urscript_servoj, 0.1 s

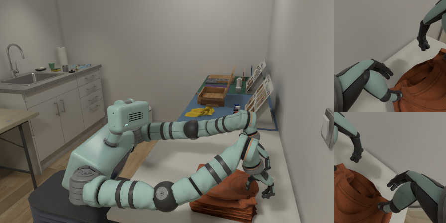R joints 116 32 -34 46 98 -118 77, 748 -78 113, -25 23 -94, 97 0 -26, 42, tips 13 12 105, 18 66 105, 4 67 105. L joints 119 29 -39 42 99 -114 76, 749 51 114, -25 -22 -94, -97 1 26, 42, tips 13 -12 104, 17 -66 105, 3 -66 105. Torso joints 46. Base. Camera 662 -855 690, -26 90 -35, 96 27 -3
servoj([2.0201, 0.5532, -0.5849, 0.8083, 1.7025, -2.0597, 1.3521]) # right
rq_move(121) # right
set_thumb([0.013, 0.012, 0.105]) # right
set_index([0.018, 0.066, 0.105]) # right
set_middle([0.004, 0.067, 0.105]) # right
servoj([2.0797, 0.5115, -0.6855, 0.7350, 1.7258, -1.9866, 1.3275]) # left
rq_move(122) # left
set_thumb([0.013, -0.012, 0.104]) # left
set_index([0.017, -0.066, 0.105]) # left
set_middle([0.003, -0.066, 0.105]) # left
set_torso([0.046])
set_base([0.000, 0.000, 0.0000])

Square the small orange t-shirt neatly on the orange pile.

servoj([2.0292, 0.5690, -0.5830, 0.8444, 1.6969, -2.0641, 1.3657]) # right
rq_move(122) # right
set_index([0.018, 0.067, 0.105]) # right
servoj([2.0842, 0.5326, -0.6821, 0.7854, 1.7220, -1.9903, 1.3501]) # left
rq_move(121) # left
set_index([0.017, -0.067, 0.105]) # left
set_middle([0.003, -0.067, 0.105]) # left
set_base([0.000, 0.000, -0.0001])
